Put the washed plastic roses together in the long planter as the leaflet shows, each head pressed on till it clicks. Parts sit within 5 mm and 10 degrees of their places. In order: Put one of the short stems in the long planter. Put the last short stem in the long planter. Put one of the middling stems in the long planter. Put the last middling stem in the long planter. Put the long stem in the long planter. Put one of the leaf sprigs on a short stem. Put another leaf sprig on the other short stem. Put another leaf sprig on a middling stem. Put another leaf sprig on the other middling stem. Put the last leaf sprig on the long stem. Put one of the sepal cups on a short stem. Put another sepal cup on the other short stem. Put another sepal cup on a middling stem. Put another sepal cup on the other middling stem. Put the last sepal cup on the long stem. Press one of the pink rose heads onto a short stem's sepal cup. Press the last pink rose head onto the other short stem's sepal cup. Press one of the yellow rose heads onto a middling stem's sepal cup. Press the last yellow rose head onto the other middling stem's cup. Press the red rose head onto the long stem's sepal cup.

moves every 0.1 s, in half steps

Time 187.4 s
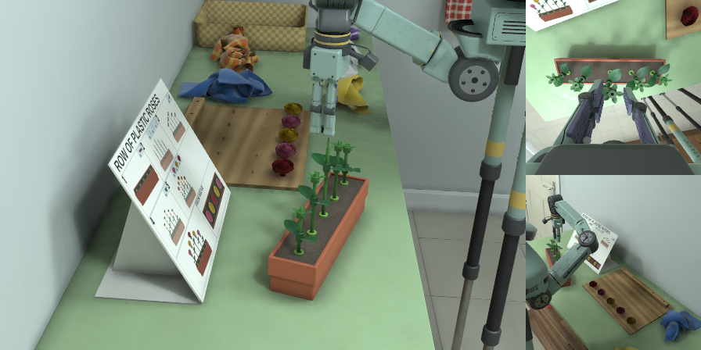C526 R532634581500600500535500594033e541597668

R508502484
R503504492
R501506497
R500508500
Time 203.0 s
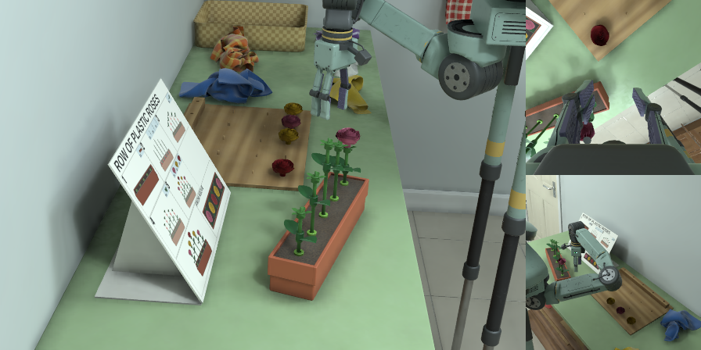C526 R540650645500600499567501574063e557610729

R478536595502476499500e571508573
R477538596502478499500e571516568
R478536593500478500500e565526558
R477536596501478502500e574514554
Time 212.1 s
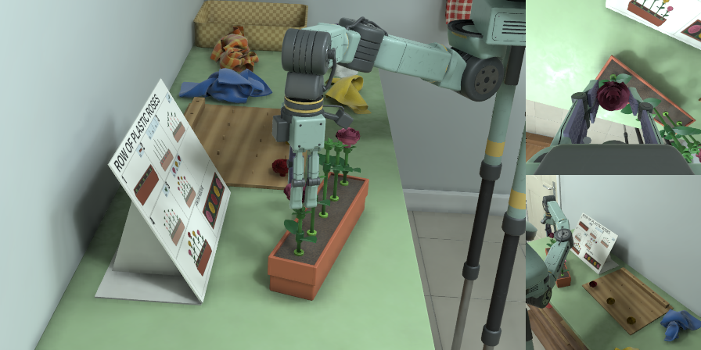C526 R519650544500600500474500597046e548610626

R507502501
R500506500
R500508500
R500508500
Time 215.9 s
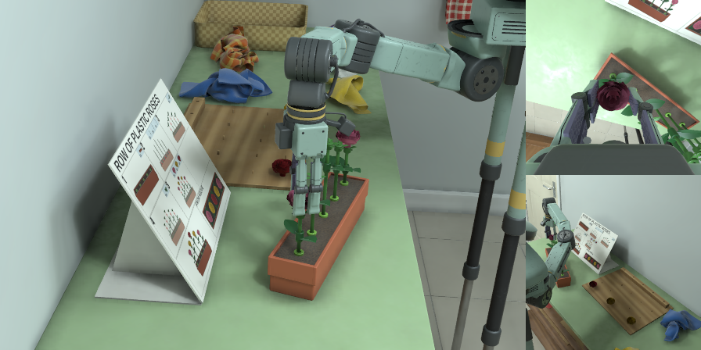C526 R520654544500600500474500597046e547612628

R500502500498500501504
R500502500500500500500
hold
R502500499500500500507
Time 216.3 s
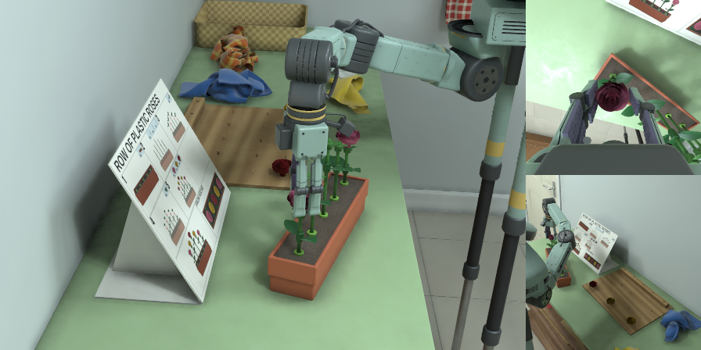C526 R520654544500600500474500597050e546612628

hold
hold
hold
hold
hold
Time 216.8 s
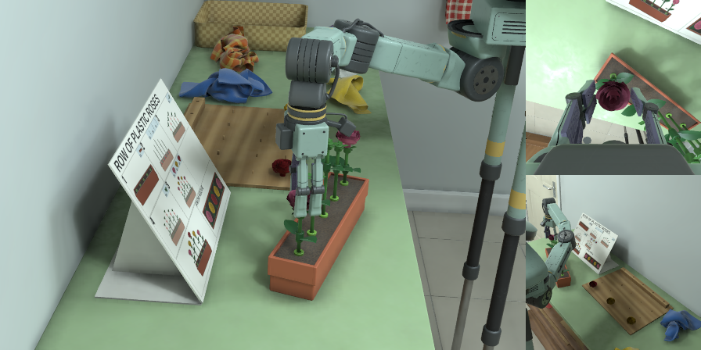C526 R520654544500600500474500597057e546612628

R500474500
R499448503500500500506
R494434518
R485442538502502499500
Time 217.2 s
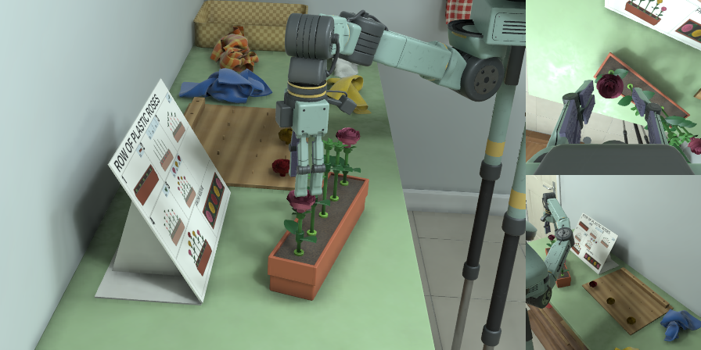C526 R520645545500600499474500597063e548608628

R473472565502504499500
R465508583500506500500
R460524597500508500500
R460526598500508500500
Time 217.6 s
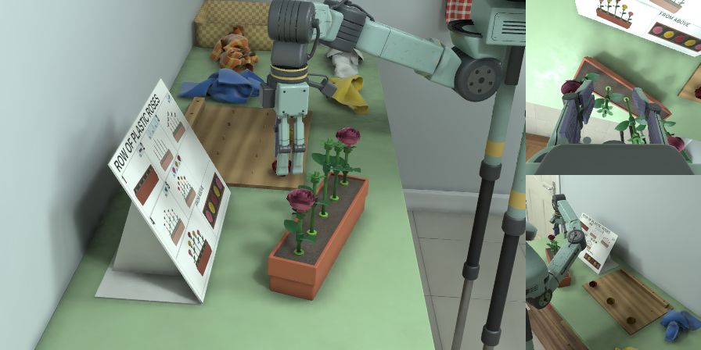C526 R512644565499600500479500598063e541606645

R462526598502506499500
R462526598501506497500
R465526594499506498500
R465526599500506500500
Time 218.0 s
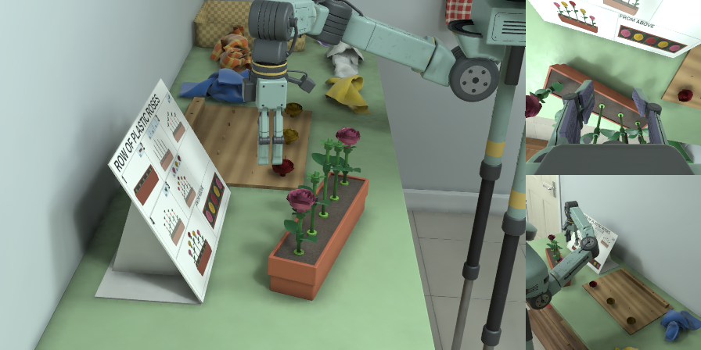C526 R504650586499600499483501599063e536608666

R469526599502506499500
R472528600501508497500
R479528602501508497500
R484526604502508499500e514506592
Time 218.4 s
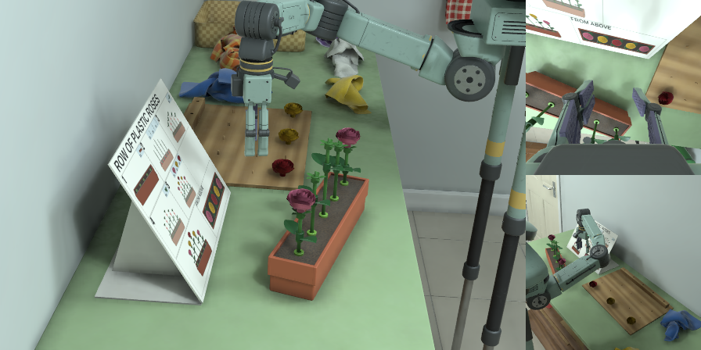C526 R499655605500600500488500599063e536611686

R490526601500506500500
R494528602500506500500
R501528603502506499500
R508526603502508499500
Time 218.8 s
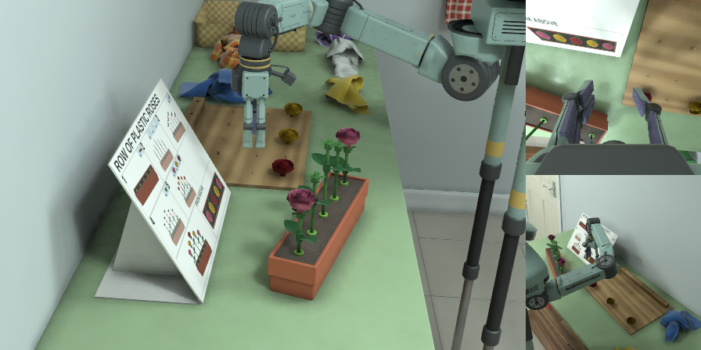C526 R498661630499600500494500600063e541614706

R511526601502508499500
R516528603501506497500
R524526600499506498500
R529524598500508500500
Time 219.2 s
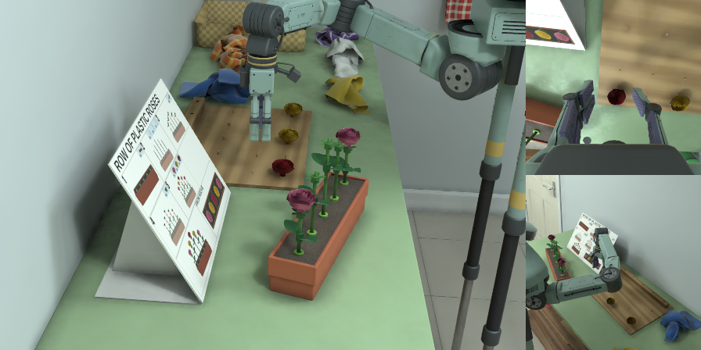C526 R503667653499600499499501600063e551617725

R533526597502508499500
R534526594501506497500
R536526598501506497500
R536524598502506499500
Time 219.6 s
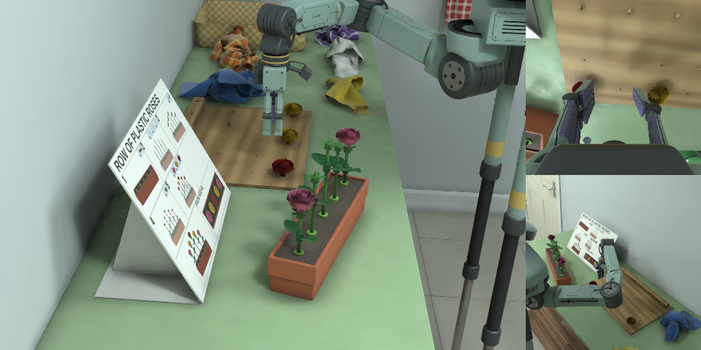C526 R510673674500600500504500600063e566621741

R536526598502506499500
R536526593500506500500
R532522584500506500500
R526518569
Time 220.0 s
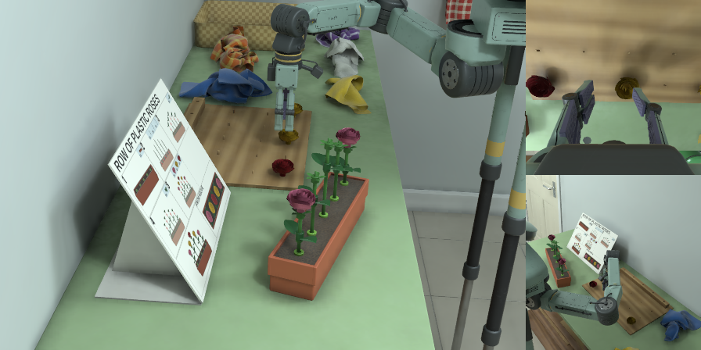C526 R517677691499600500508501600063e583626753

R518512549501504497500
R511508532
R506504515
hold
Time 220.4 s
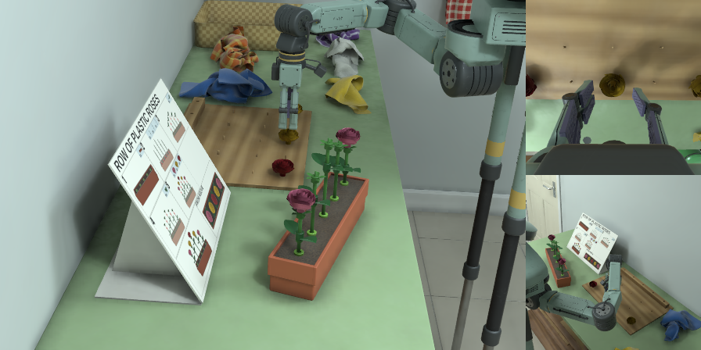C526 R520680699500600500510500600063e589627756

hold
hold
hold
R499516498
R501532497
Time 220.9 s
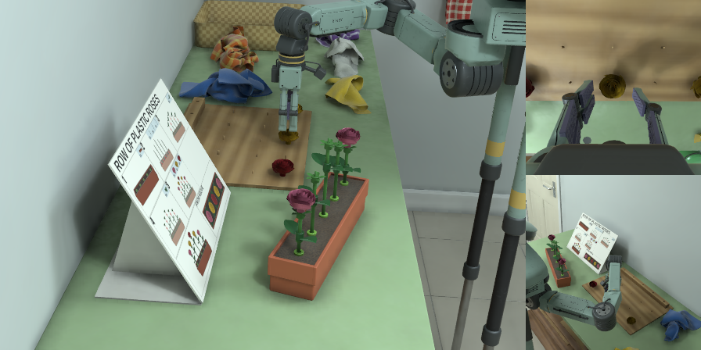C526 R520682699500600500510500600063e589628756

R501540497
R499540498
R500532500
R500522500
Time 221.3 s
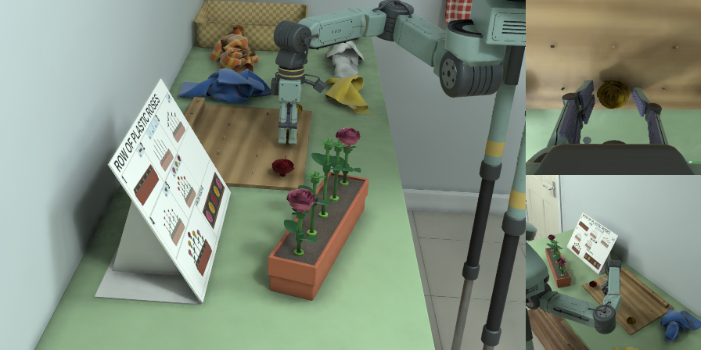C526 R520690698500600500510500600063e589632756

R500512500
hold
hold
R500498500500500500460
R500498500500500500460
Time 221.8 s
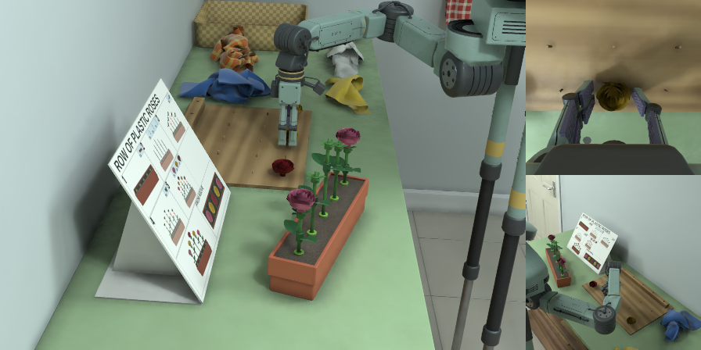C526 R520690698500600500510500600063e589632756

R500500500500500500460
R500500500500500500460
R500500500500500500460
R500500500500500500490
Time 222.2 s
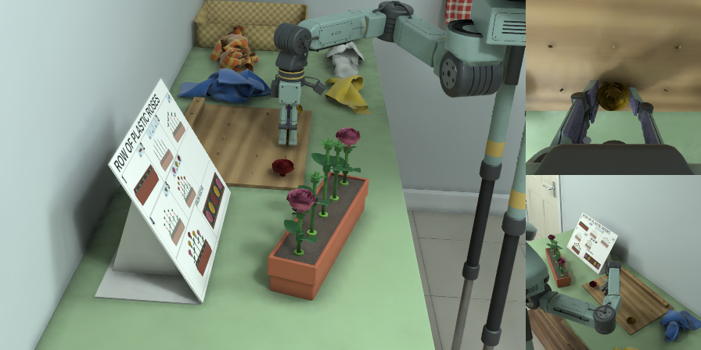C526 R520690698500600500510500600047e589632756

R500500500500500500490
R500500500500500500490
hold
hold
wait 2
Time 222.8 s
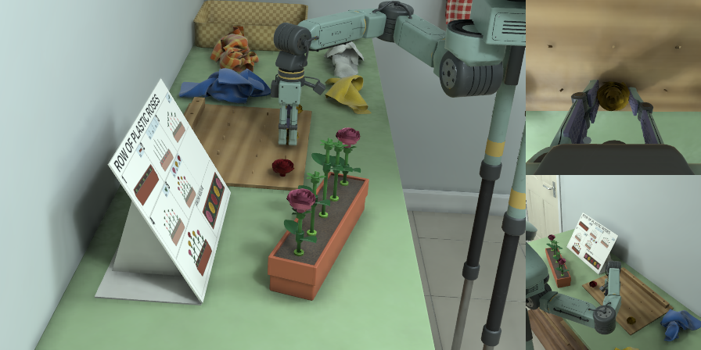C526 R520690698500600500510500600046e589632756

R500478500
R500454496500502500500
R504440479500506500500
R509434458500512500500
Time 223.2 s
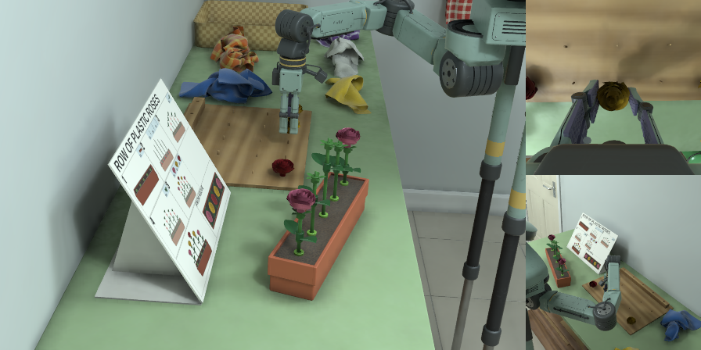C526 R521680695500600500513500599046e588628755

R511442433500518500500
R515452414500522500500
R517458404500524500500
R517458404499526498500
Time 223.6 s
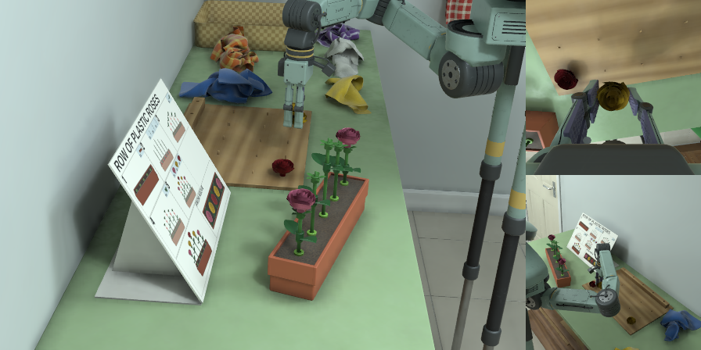C526 R523671679499600501527499596046e579619749

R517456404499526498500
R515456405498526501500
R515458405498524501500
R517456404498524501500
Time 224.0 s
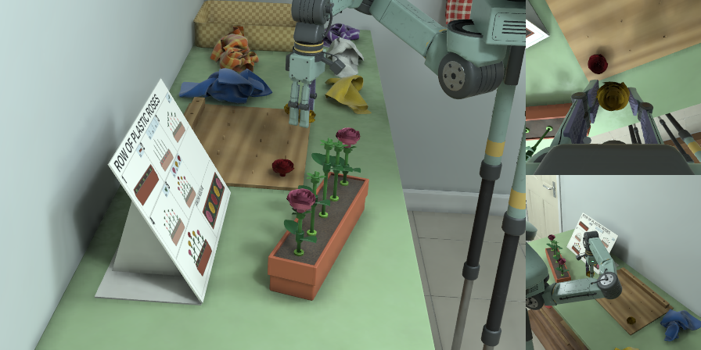C526 R527660656500600501547500588046e567609738

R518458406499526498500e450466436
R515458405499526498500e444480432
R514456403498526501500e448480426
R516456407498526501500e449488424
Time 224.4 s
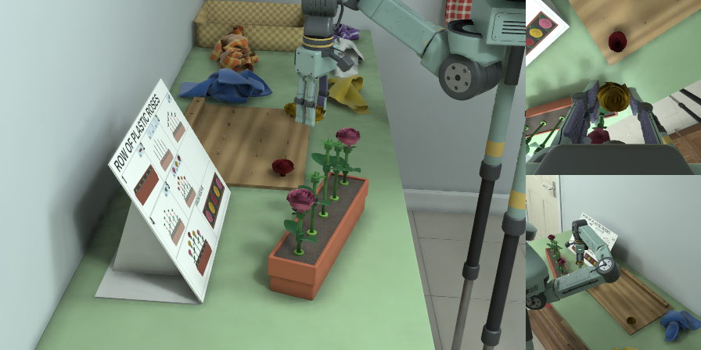C526 R530652637500600500562500579046e556602723

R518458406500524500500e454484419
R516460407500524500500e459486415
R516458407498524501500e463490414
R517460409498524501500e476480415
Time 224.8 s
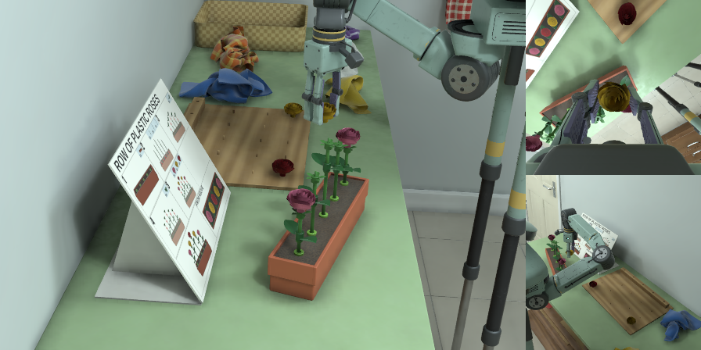C526 R534641614500600500577500564045e546599704

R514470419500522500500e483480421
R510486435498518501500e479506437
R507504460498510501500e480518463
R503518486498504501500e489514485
